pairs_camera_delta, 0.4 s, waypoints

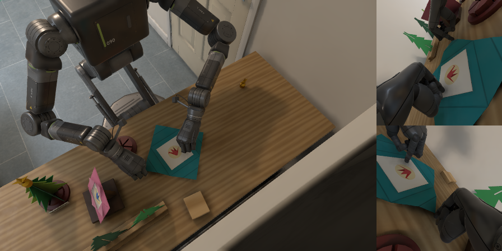R -180 177 935, 14 58 80, 88 30 -37, 0, tips 21 44 80, 17 47 124, 6 44 74, -10 40 66, -22 38 60. L -8 98 978, 8 76 65, 51 -59 63, 0, tips 21 -44 80, 17 -48 124, 6 -44 74, -10 -40 66, -22 -38 59. Camera 928, 2 -46 -89

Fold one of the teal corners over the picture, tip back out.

R: position x=+43 y=-30 z=+8 rotation rx=+0.2 ry=-0.4 rz=+0.1 thumb thumb_x=+0 thumb_y=+1 thumb_z=-1 index index_x=-1 index_y=+1 index_z=+1 middle middle_x=+0 middle_y=+0 middle_z=+1 ring ring_x=+0 ring_y=+0 ring_z=+1 little little_x=+0 little_y=+0 little_z=+0 | L: position x=+0 y=+4 z=+10 rotation rx=+1.0 ry=+0.0 rz=+0.0 thumb thumb_x=+0 thumb_y=+0 thumb_z=+0 index index_x=-1 index_y=-7 index_z=+2 middle middle_x=+0 middle_y=+0 middle_z=+0 ring ring_x=+0 ring_y=+0 ring_z=-1 little little_x=+0 little_y=+0 little_z=+0
